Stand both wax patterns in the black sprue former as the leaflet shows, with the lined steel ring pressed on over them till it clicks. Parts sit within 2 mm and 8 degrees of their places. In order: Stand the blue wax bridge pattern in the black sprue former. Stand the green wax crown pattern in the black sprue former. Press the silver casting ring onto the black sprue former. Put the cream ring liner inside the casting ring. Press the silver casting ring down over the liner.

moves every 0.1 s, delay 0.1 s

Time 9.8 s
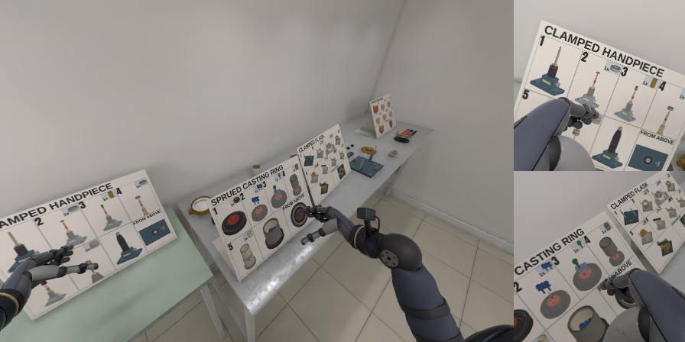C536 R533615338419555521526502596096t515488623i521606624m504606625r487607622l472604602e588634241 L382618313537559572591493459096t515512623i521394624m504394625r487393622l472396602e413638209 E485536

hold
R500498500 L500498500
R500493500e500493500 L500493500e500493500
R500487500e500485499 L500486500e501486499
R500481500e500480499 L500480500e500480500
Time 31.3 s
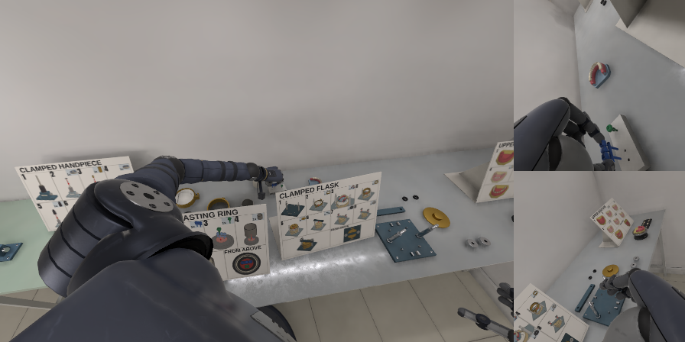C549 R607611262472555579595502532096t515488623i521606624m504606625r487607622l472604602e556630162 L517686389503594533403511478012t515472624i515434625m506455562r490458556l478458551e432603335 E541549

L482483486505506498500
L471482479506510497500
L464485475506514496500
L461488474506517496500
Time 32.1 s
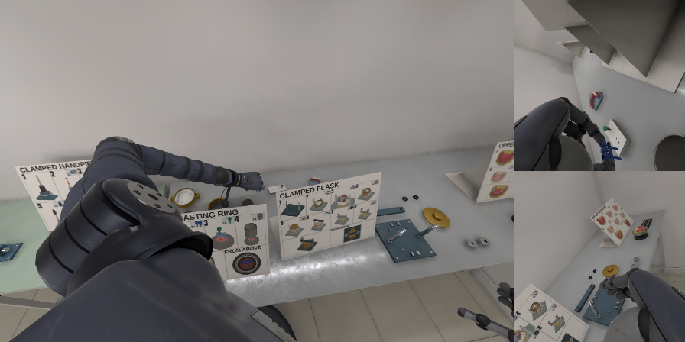C549 R607611262472555579595502532096t515488623i521606624m504606625r487607622l472604602e556630162 L493676372526587542404521517012t515472624i515434625m506454562r490458556l478458551e407579333 E541549

L465497482501519498500
L466498484500519498500
L467498485500520498500
L469498487500520499500
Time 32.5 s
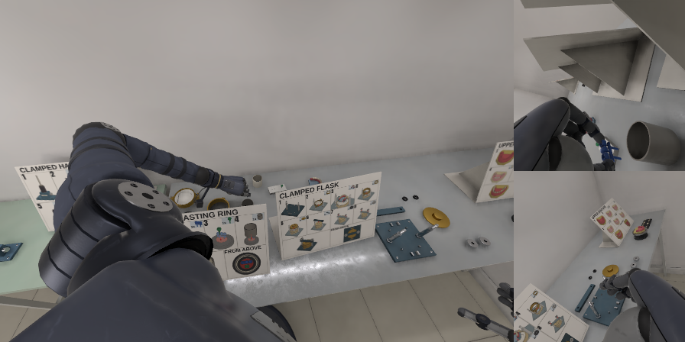C549 R607611262472555579595502532096t515488623i521606624m504606625r487607622l472604602e556630162 L481674364539585536412523541012t515472624i515434625m506454562r490458556l478458551e405574333 E541549

L470499488500519499500
L471500489499519499500
L473500490499519500500
L475499491500519500500
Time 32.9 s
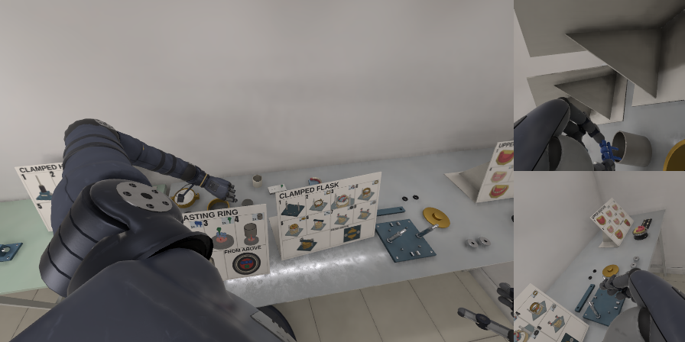C549 R607611262472555579595502532096t515488623i521606624m504606625r487607622l472604602e556630162 L468673358549584523428525565012t515472624i515434625m506454562r490458556l478458551e403571332 E541549

L476499492500519500500
L477500493499519500500
L478501493499519500500
L478501493500519501500
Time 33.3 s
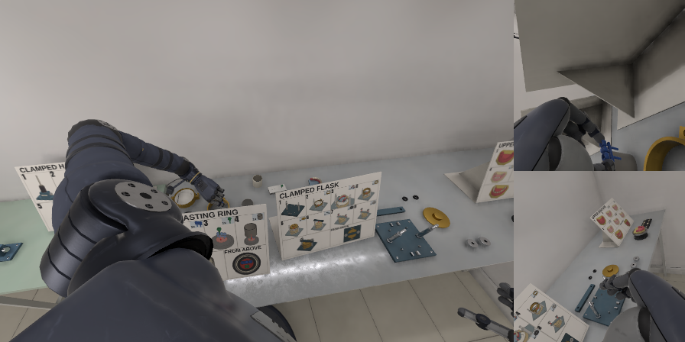C549 R607611262472555579595502532096t515488623i521606624m504606625r487607622l472604602e556630162 L457673354554584507449526582012t515472624i515434625m506454562r490458556l478458551e404573333 E541549

L479500494500519501500
L480500495500519501500
L482500495500519501500
L483500496500519502500
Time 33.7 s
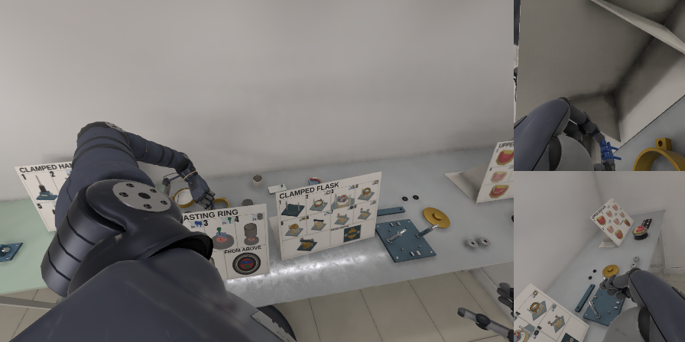C549 R607611262472555579595502532096t515488623i521606624m504606625r487607622l472604602e556630162 L447673350553584492475525593012t515472624i515434625m506454562r490458556l478458551e407575334 E541549

L483501497500519502500
L483501497500519502500
L484501497501519502500
L485501497501519502500
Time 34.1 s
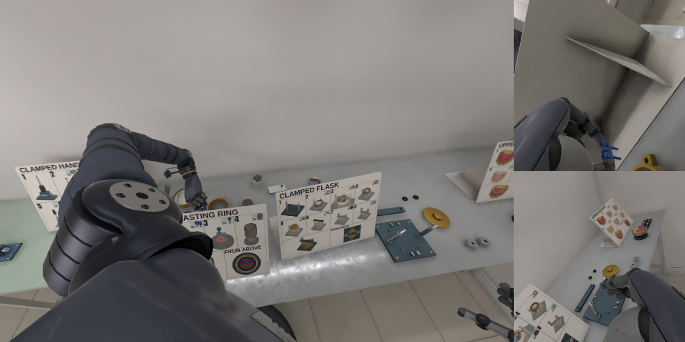C549 R607611262472555579595502532096t515488623i521606624m504606625r487607622l472604602e556630162 L439673348546585476505524597012t515472624i515434625m506454562r490458556l478458551e410577336 E541549

L485501497501519502500
L486501498501519501500
L487501499501519501500
L488501499502518502500
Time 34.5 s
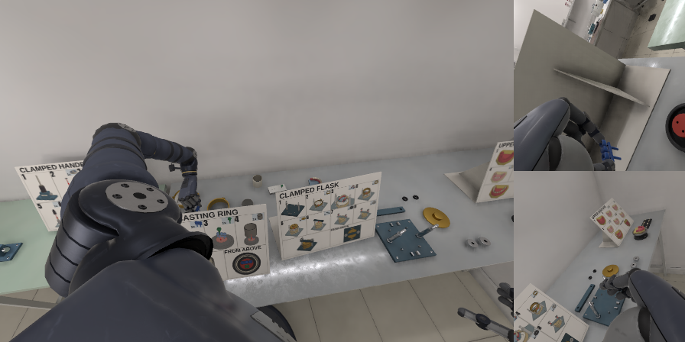C549 R607611262472555579595502532096t515488623i521606624m504606625r487607622l472604602e556630162 L432674346536587465532523592012t515472624i515434625m506454562r490458556l478458551e412577337 E541549

L488501499502518502500
L488501499502519502500
L489502500502519501500
L490502500502519501500
